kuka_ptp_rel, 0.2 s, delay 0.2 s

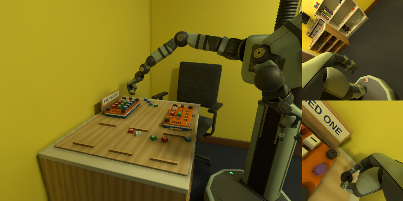R joints 115 49 -4 61 17 -7 -5, 499 -662 75, -1 -1 -100, 57 -82 0, 9, tips 13 24 104, 14 55 106, 5 37 57, -8 34 52. L joints 128 15 34 111 68 -48 129, 358 238 151, 1 0 -100, 86 -51 1, 35, tips 12 -15 104, 20 -63 105, 6 -63 105, -9 -34 56. Torso joints 709. Base. Camera 948 436 433, -45 -83 -33, -88 48 0

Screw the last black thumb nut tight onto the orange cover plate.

R: PTP_REL {A1 6.27, A2 0.43, A3 -6.29, A4 9.17, A5 -12.20, A6 -0.53, A7 -17.01}
R: GRIP(0.0)
R: SET_middle({middle_x 0.0, middle_y 0.0, middle_z -1.4})
L: PTP_REL {A1 0.00, A2 -0.03, A3 -0.05, A4 -0.08, A5 0.01, A6 -0.05, A7 -0.10}
L: GRIP(35.2)
